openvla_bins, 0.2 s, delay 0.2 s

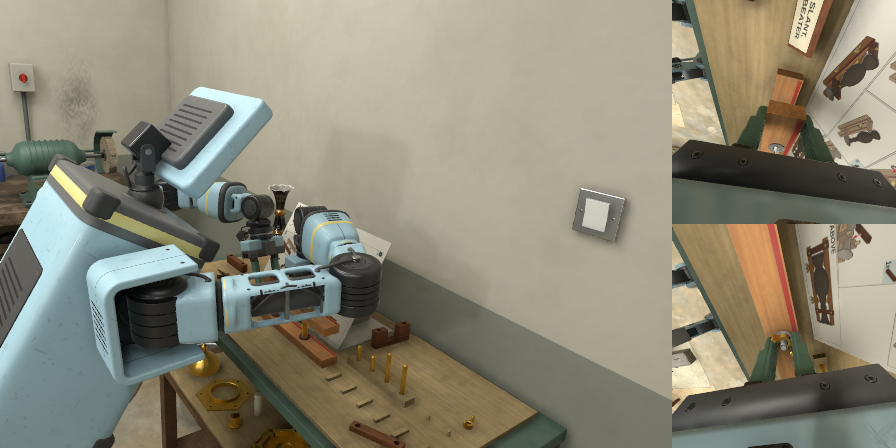R -72 190 1269, -7 95 30, 81 -12 58, 20. L -190 160 1421, 12 99 5, 80 -13 58, 44. Base. Camera 1487, 7 -95 -30

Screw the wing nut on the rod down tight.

128 128 128 134 45 101 107 128 128 128 128 128 128 78 128 128 128
